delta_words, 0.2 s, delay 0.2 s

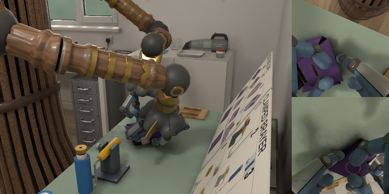R 18 452 823, -16 86 49, -27 -51 82, 15, tips 0 0 178, 34 0 133, 0 34 132, -34 0 132. L -31 451 973, -18 98 -4, -69 -10 72, 15, tips 0 0 179, 34 0 132, 0 -34 132, -34 0 132. Base. Camera 475, -1 35 94, 100 2 0

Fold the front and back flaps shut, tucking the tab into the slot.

R left 2 away 5 tipnear 1 close 1t500500500i500500500m500500500r500500500 L right 2 near 6 tipaway 3 cw 1 tipleft 3t500500500i500500500m500500500r500500501 B500500500
